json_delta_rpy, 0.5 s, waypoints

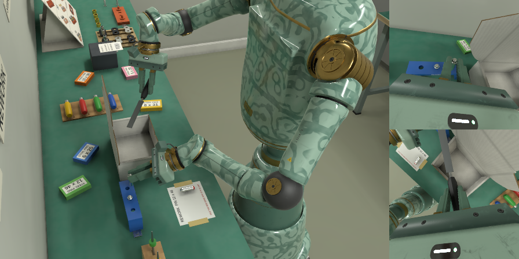R 439 -144 241, 17 27 -95, 86 -52 0, 18. L 533 88 110, 89 -17 -42, -18 -98 0, 13. Base. Camera 616 898 984, -24 -72 -65, -96 29 3

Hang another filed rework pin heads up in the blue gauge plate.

{"right": {"position": {"x": -0.3, "y": 0.5, "z": 0.5}, "grip": 0.00}, "left": {"position": {"x": 8.6, "y": 0.5, "z": -8.2}, "rotation": {"roll": 0.1, "pitch": 0.4, "yaw": 0.1}, "grip": 0.00}}
